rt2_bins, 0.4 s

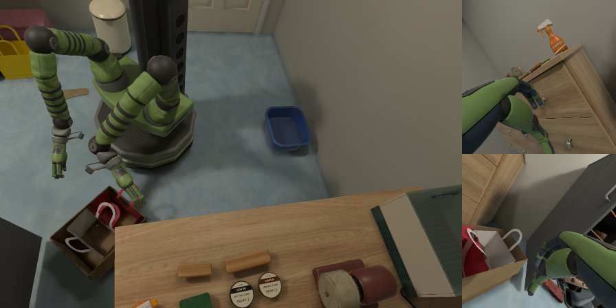R 595 28 430, 35 12 -93, 77 52 36, 32, tips 15 17 147, 23 64 144, 6 64 144. L 527 473 676, 10 56 -82, -14 -81 -57, 78, tips 13 6 144, 24 -87 144, 6 -86 144. Camera 718 833 1783, -47 -14 -87, -56 81 17

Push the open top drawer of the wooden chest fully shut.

0 128 128 128 128 128 128 186 128 128 128 128 128 128 128 128 128 127 127 128 126 127 128 92 129 127 128 127 129 128 128 128 128
